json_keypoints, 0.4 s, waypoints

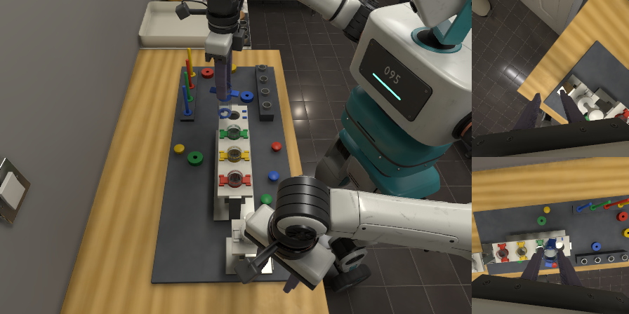R 488 -181 268, 0 0 -100, -56 -83 0, 37. L 548 268 195, 0 0 -100, 47 -88 0, 50. Base. Camera 691 401 777, -23 -57 -79, -93 36 2
{"right": {"points": [488.1, -180.3, 388.3, 504.5, -157.0, 268.3, 472.3, -204.1, 268.3]}, "left": {"points": [548.3, 268.1, 315.4, 564.3, 237.0, 195.4, 531.5, 298.8, 195.4]}, "base": [0.0, 0.0, 0.000]}

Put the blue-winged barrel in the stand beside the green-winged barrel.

{"right": {"points": [454.9, -203.3, 363.3, 463.6, -179.4, 243.2, 445.1, -227.9, 243.4]}, "left": {"points": [548.3, 267.9, 315.3, 564.3, 236.9, 195.3, 531.4, 298.7, 195.4]}}
